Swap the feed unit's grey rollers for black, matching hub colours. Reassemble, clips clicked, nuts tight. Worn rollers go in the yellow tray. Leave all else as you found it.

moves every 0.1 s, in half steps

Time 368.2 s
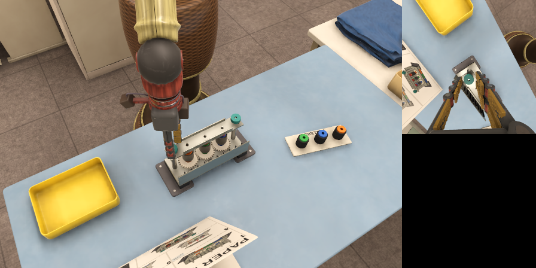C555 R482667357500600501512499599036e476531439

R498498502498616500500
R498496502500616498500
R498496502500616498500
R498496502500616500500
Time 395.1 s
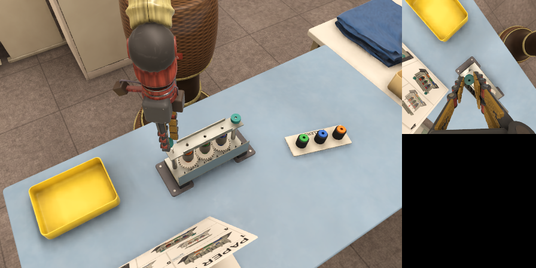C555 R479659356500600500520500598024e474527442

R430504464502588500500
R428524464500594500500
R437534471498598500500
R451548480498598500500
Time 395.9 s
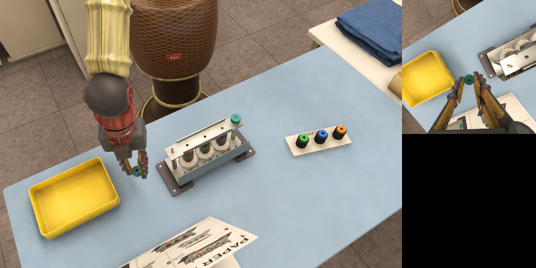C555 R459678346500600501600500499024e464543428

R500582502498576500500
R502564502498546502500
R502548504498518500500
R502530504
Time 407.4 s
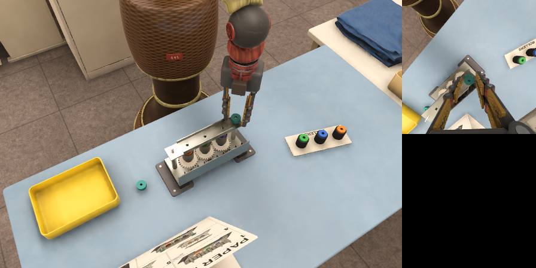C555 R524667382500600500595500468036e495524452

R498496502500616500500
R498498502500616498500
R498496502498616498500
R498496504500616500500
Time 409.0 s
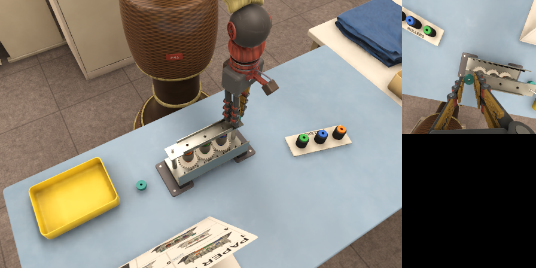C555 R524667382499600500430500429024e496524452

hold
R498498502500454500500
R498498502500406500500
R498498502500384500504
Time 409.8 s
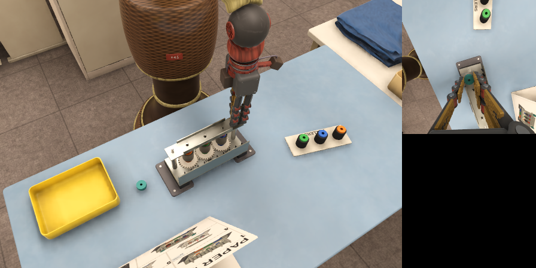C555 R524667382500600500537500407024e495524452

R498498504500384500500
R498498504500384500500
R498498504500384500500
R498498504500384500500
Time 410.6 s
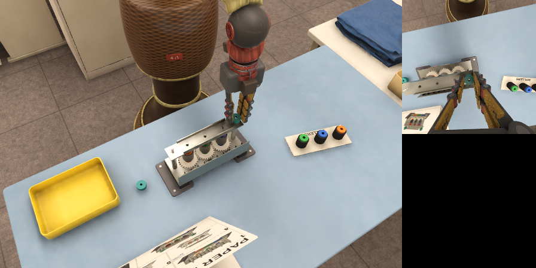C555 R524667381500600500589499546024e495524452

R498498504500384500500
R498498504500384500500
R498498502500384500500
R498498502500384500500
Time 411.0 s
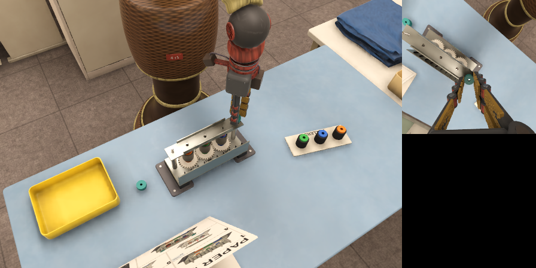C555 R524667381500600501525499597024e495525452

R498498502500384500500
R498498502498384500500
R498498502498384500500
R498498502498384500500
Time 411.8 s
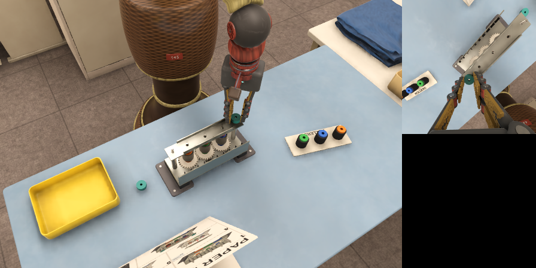C555 R524667382500600500401500517024e496525452

R498498502500466500500
R498498502500490500500
hold
hold
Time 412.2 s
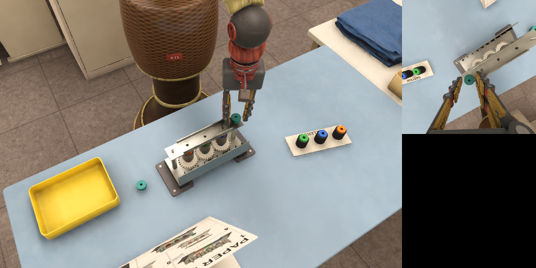C555 R524667382500600501400500501036e496525452

hold
hold
hold
R498496500500546500500
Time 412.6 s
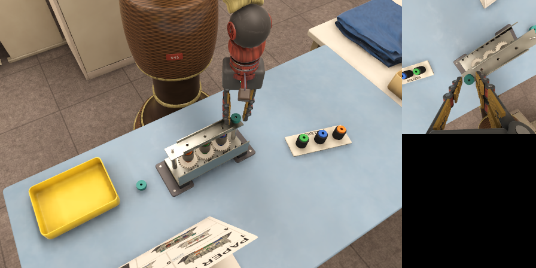C555 R524667382500600500400500504036e496525452

R498496500500592500500
R498496502500614500500
R498496502498616500500
R498496502498616500500
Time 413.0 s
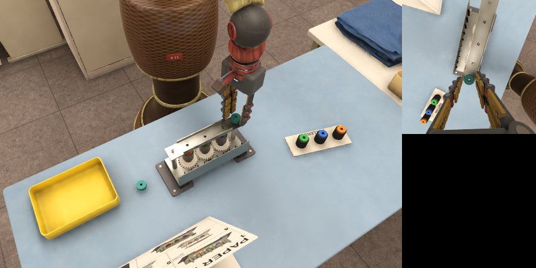C555 R524667381500600500434500575036e496525452

R498498502500616500500
R498498502500616498500
R496496500500616498500
R496496502500616500500
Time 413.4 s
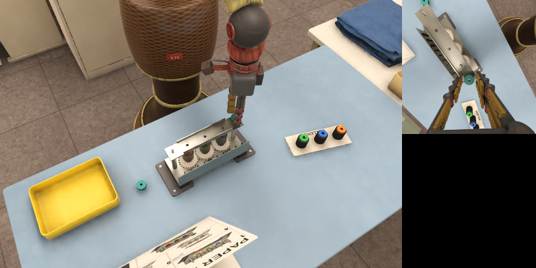C555 R524667381500600500512500599036e495525452

R498496502500616500500
R498498504500616500500
R498496502500616500500
R498496502500616500500
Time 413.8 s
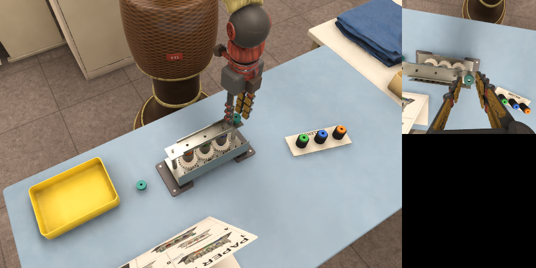C555 R524667381500600500582500558036e495525452

R498496502500616498500
R496496504500616498500
R496496502500616500500
R498496502500614500500
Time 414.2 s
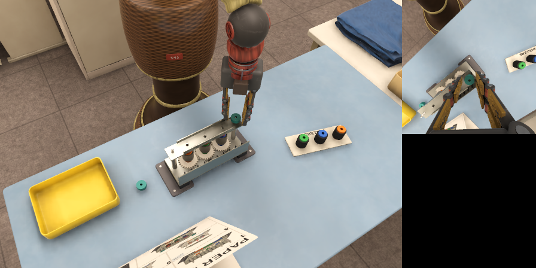C555 R523667382500600500598500478036e495524453

R500498502500614500500
R498498504500616500500
R498496504500616500500
R498496502500616498500
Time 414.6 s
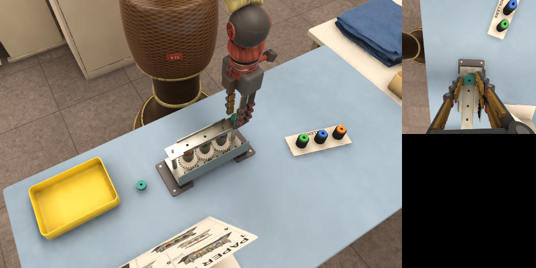C555 R524667382500600500549500413036e495525453

R498496502498616498500
R498496502500616500500
R500496502500616500500
R500496502500616500500
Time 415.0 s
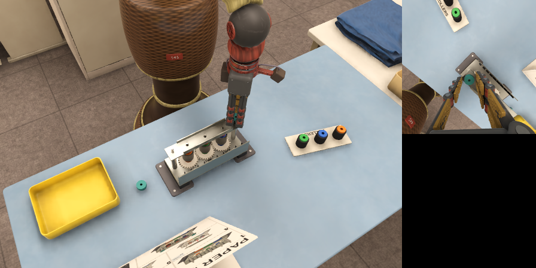C555 R524667382500600500468500405036e495525453

R498498502500608500483
R498496502500574500500
R498496502500536500500
Re505496488
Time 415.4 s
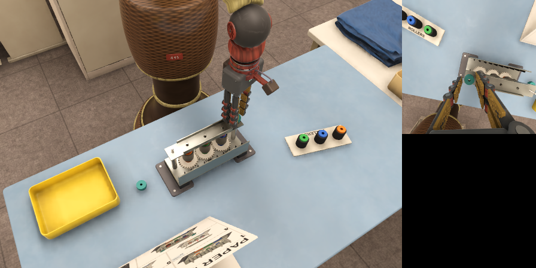C555 R524667382500600500430500429035e495525453

hold
hold
hold
hold
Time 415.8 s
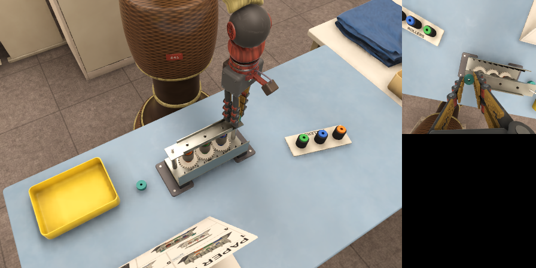C555 R524667382500600500430500429024e496524452

hold
R500496502498454500493
R498496502500406500500
R498496502500384500500
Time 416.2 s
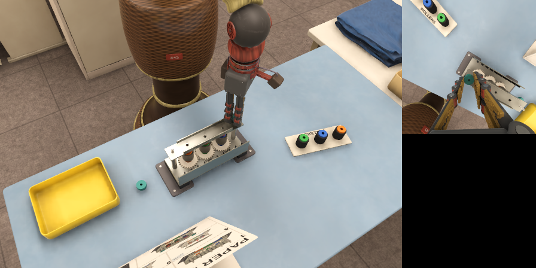C555 R524667382499600500465500406024e496524452

R498496502500384500500
R498496502500384500500
R498496502500382500500
R498496504500382500500
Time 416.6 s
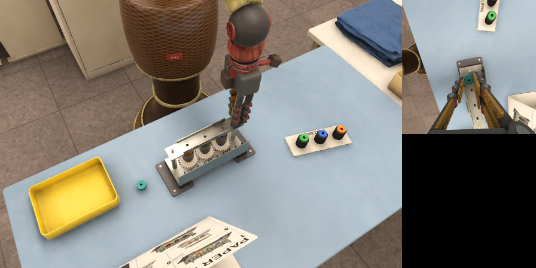C555 R524667381500600499546500411024e496524452

R498496504500384500500
R498496504500384500500
R498496504502384500500
R498496504502384500500
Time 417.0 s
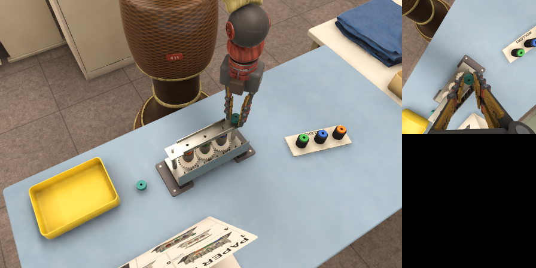C555 R524667381500600500597500475024e495524452

R498496504500384500500
R498496504500384500500
R498496504500384502500
R498496504500384502500
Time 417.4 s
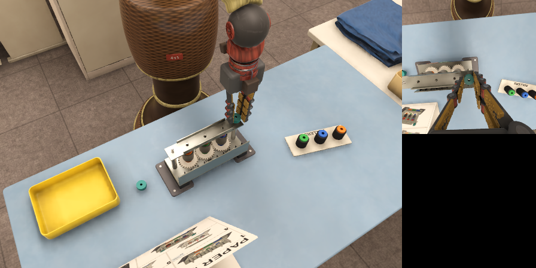C555 R524667381501600500583500555024e495524452

R498496504500384502500
R498496504500384502500
R498496502500384502500
R498496502500384502500
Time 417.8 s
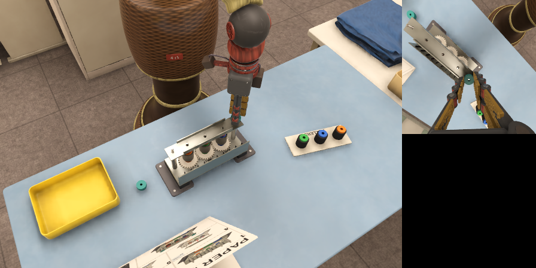C555 R524667381500600500515500599024e495524452

R498496502500384502500
R498496502500384500500
R498496502500384500500
R498496502500384500500
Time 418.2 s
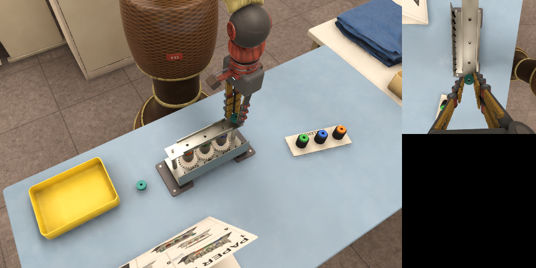C555 R524667382500600501436500577024e496524452

R498496502500384500500
R498496502500384500500
R498496502498392500512
R498496502498426500500
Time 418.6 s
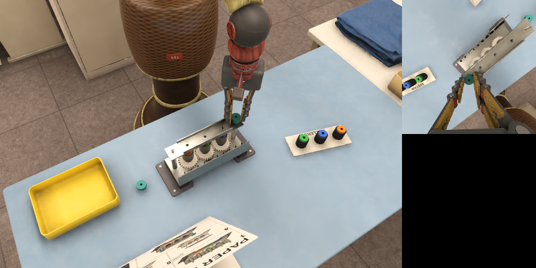C555 R524667382500600500400500510024e496524452

R498496502500466500500
R498496502500490500500
hold
R498496502
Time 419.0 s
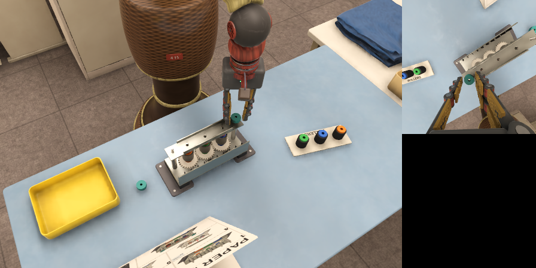C555 R524667382500600500400500501036e496524452

hold
hold
hold
R498498502500546500500
R498496502500592500500
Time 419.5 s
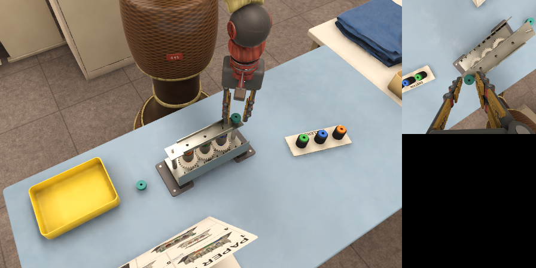C555 R524667382500600500403500522036e496524452

R498496502500614500500
R498496500500616500500
R498498502500616500500
R498496502500616500500
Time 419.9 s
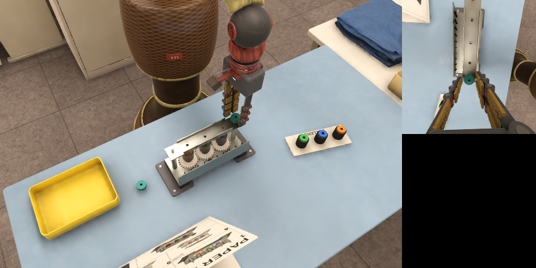C555 R524667382500600501451499587036e496524452

R498496502500616500500
R496496502498616500500
R496498502498616500500
R498496502500616498500
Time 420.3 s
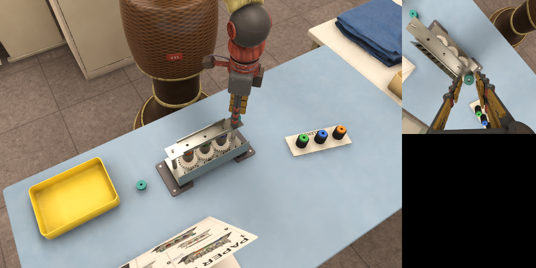C555 R524667382500600500532500595036e496524452

R498496502500616498500
R496496502500616500500
R498498502500616500500
R498496502500616500500
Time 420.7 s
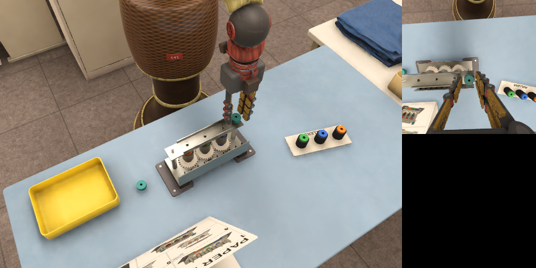C555 R524667381500600500592500539036e495524452

R498496504500616498500
R498496502500616498500
R498498502500616500500
R498498502500614500500
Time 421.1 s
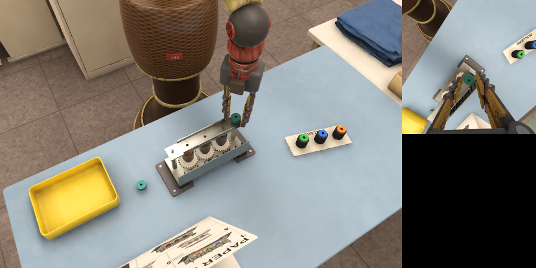C555 R524667381500600500591500458036e495524452

R498496504500614500500
R498496504500616500500
R498496502500616500500
R498496502500616498500
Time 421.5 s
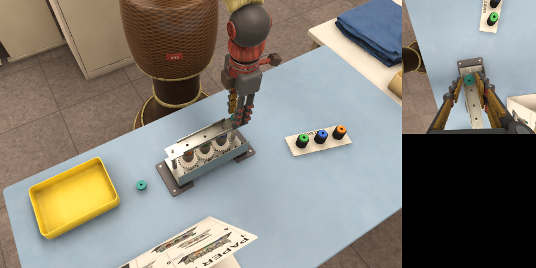C555 R524667382500600500530500405036e495524453

R498496502498616498500
R498496502498616500500
R500496502500616500500
R500496502500608500483
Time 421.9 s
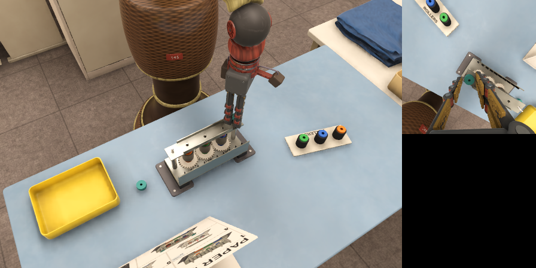C555 R524667382500600500449500414036e495524453

R498498502500574500500
R498498502500536500500
Re503498488
hold
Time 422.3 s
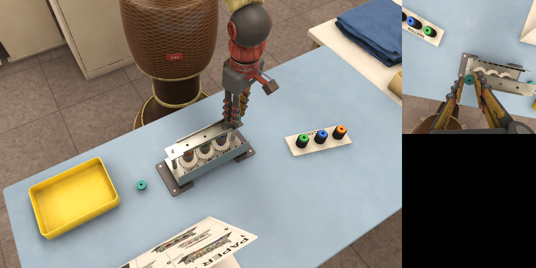C555 R524667382499600500430500429025e496524452

hold
hold
hold
R498496504500500500492
hold
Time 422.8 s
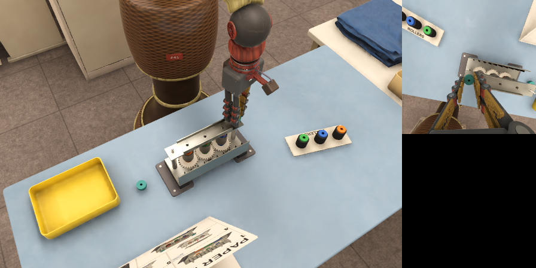C555 R524667382499600500430499429024e496524452

hold
R498496504500454500500
R498496504500406500500
R498496504500384500500
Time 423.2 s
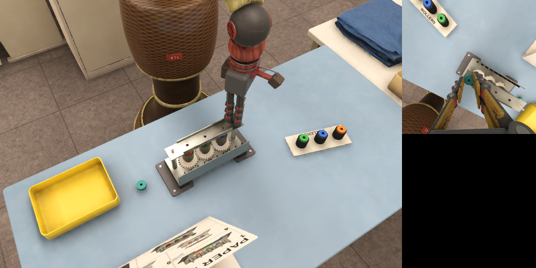C555 R524667382500600500465499406024e496524452

R498496504500382500500
R498496504500382500500
R498496504500382500500
R498496504502384500500
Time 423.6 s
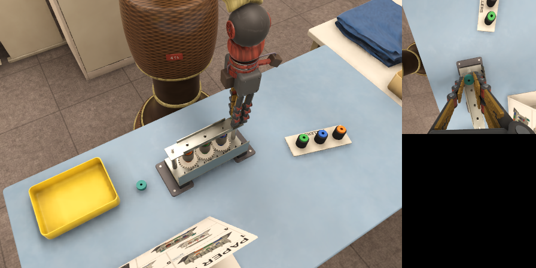C555 R524667381500600499546499411024e495524453

R498496504502384500500
R498496504500382500500
R498496502500382500500
R498496502500384500500
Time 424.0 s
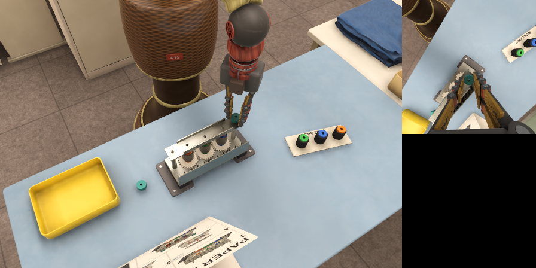C555 R524667381501600500597499475024e495524452

R498496502500384500500
R498496502500384502500
R498496502500384502500
R498496502500384500500
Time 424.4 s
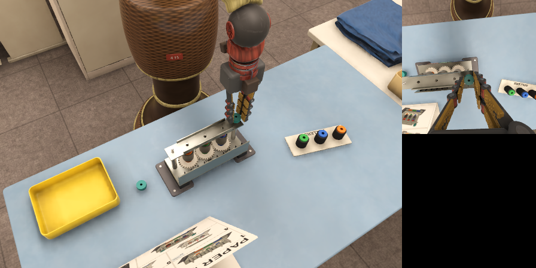C555 R524667381500600500584500555024e495524452

R498496502500384500500
R498496502500384502500
R498496502500384502500
R498496502500384500500
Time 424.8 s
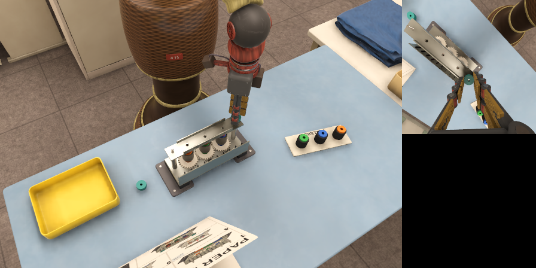C555 R524667381500600501515499599024e495524452

R498496502500384500500
R498496502500384500500
R498496502500384500500
R498496502498384500500
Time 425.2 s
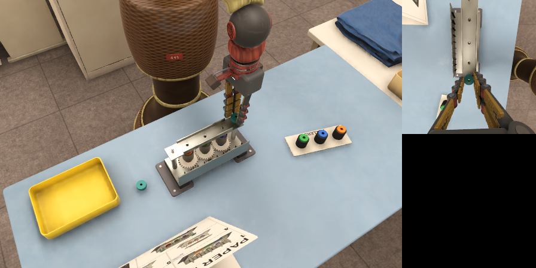C555 R524667382500600501437499578024e496524452

R500496502498384500500
R500496502500384500500
R498496502500390500512
R498496502500426500500
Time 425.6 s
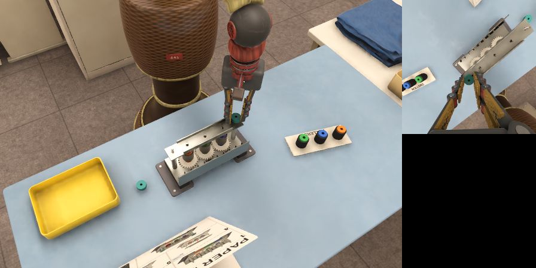C555 R524667382499600500400499509024e496524452

R498496502500464500500
hold
hold
hold
